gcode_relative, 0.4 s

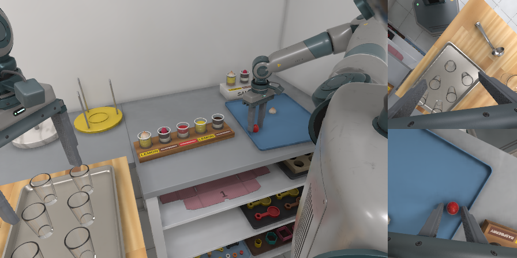R 300 -625 28, 0 0 -100, 56 83 0, 44. L 551 112 315, 0 0 -100, 0 100 0, 128. Base. Camera 182 308 637, 33 -76 -56, -93 -37 -4

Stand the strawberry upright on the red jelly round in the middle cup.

T1 G91 G1 X-0.2 Y0.1 Z3.6 A-0.3 B0.0 C0.0 S28.7
